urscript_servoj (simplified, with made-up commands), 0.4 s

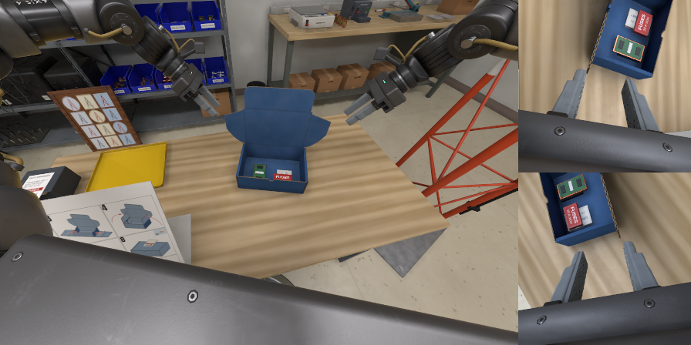R joints 116 33 -117 81 -48 47 -113, 609 -178 246, -4 58 -81, 100 -1 -6, 44. L joints 118 44 -115 91 -51 40 -108, 580 239 243, 4 -58 -81, -98 -18 8, 44. Torso joints 674. Base. Head 10 54. Camera 123 14 561, 59 10 -80, 17 -98 0
right: servoj([2.0256, 0.5736, -2.0420, 1.4060, -0.8380, 0.8233, -1.9807])
right: rq_move(154)
left: servoj([2.0574, 0.7752, -2.0109, 1.5892, -0.8883, 0.7002, -1.8769])
left: rq_move(154)
set_torso([0.674])
set_base([0.000, 0.000, 0.0000])
set_head([0.1748, 0.9339])

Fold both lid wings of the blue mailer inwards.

right: servoj([1.9984, 0.5256, -2.0483, 1.3256, -0.7850, 0.8592, -2.0680])
left: servoj([2.0428, 0.7499, -2.0412, 1.4950, -0.8498, 0.7605, -2.0532])
set_base([0.000, 0.000, -0.0003])
